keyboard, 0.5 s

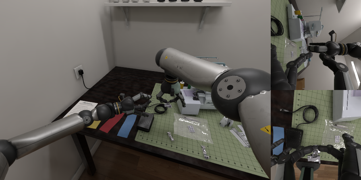R 178 432 539, 8 99 14, 100 -8 -5, 11, tips 0 -16 130, 23 79 145, 0 13 131, -23 78 145. L 67 401 519, 94 -7 33, -1 -98 -17, 18, tips 0 19 145, 23 -102 129, 0 -17 147, -23 -103 129. Camera 594, 0 55 84, 100 0 0

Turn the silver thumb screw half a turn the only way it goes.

R> a5 r13 s6 k1 q3 x11 L> d50 f7 s13
